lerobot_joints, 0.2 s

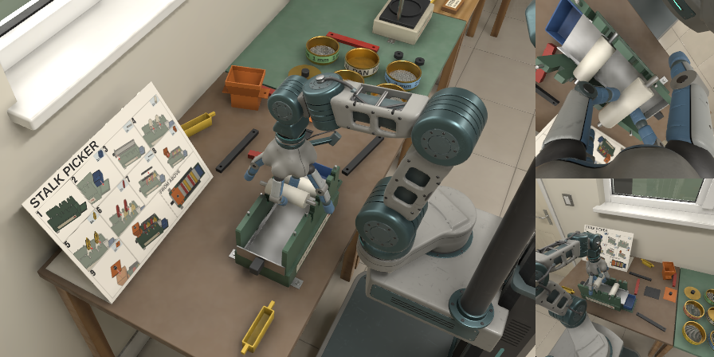R joints -59 61 -19 130 0 69 -92, 375 133 170, 0 0 -100, 0 100 0, 29, tips 0 -23 156, 97 0 156, 0 25 157, -98 0 156. Torso joints 509. Camera 43 846 1115, 31 -58 -75, -88 -47 0
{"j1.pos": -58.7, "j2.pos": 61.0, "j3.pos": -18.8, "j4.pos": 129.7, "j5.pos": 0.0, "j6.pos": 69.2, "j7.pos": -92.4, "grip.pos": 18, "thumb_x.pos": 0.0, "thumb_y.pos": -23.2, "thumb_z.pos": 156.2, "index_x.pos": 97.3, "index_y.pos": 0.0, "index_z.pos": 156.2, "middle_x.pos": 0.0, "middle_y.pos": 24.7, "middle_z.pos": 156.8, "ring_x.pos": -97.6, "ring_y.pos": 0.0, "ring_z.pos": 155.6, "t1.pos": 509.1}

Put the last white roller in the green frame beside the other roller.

{"j1.pos": -58.5, "j2.pos": 61.0, "j3.pos": -18.7, "j4.pos": 129.9, "j5.pos": -0.1, "j6.pos": 69.0, "j7.pos": -92.4, "grip.pos": 9, "thumb_x.pos": 0.0, "thumb_y.pos": -0.6, "thumb_z.pos": 144.3, "index_x.pos": 97.5, "index_y.pos": 0.0, "index_z.pos": 156.0, "middle_x.pos": 0.0, "middle_y.pos": -10.2, "middle_z.pos": 134.8, "ring_x.pos": -97.7, "ring_y.pos": 0.0, "ring_z.pos": 155.5, "t1.pos": 509.2}
